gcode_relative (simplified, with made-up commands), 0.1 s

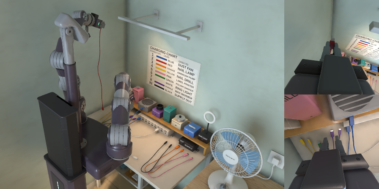R 500 179 98, 25 -3 -97, -9 -100 0, 25. L 379 319 674, 87 28 -42, 26 -96 -10, 15. Base. Camera -642 -956 1154, 64 57 -51, 69 -73 4

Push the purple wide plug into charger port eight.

T1 G91 G1 X-0.2 Y0.5 Z-13.9 A0.0 B0.1 C-0.4 S25.1
T2 G91 G1 X0.0 Y0.0 Z0.0 A0.0 B0.0 C0.0 S0.0
